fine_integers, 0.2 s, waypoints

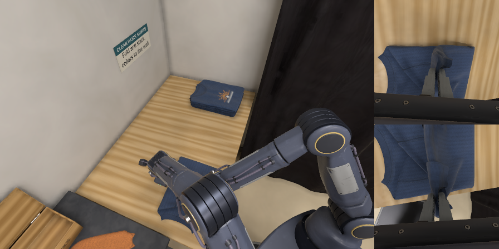R 429 45 181, 30 -15 -94, 47 -84 28, 7. L 596 140 180, 23 -19 -95, 47 -83 28, 5. Base. Camera 186 304 980, 56 -38 -74, -61 -79 -5
42876,4509,18078,27897,7737,3685,735,59570,13960,18034,27837,7595,2591,537,0,0,0

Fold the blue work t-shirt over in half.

41839,6477,15606,27382,7676,3750,344,58444,15937,15671,27303,7445,2601,0,0,-18,-1
